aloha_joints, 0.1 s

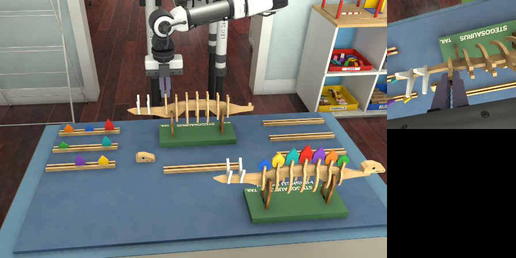R joints -47 102 91 125 80 83 102, 619 -106 192, 0 0 -100, -1 100 0, 5. Torso joints 660. Base. Camera 1569 -99 739, -81 7 -59, 8 100 1
[-0.824, 1.787, 1.582, 2.183, 1.401, 1.441, 1.784, 0.05, 0.660, 0.000, 0.000, 0.000]

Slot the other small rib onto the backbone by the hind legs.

[-0.827, 1.771, 1.601, 2.187, 1.423, 1.425, 1.784, 0.00, 0.660, 0.000, 0.000, 0.000]
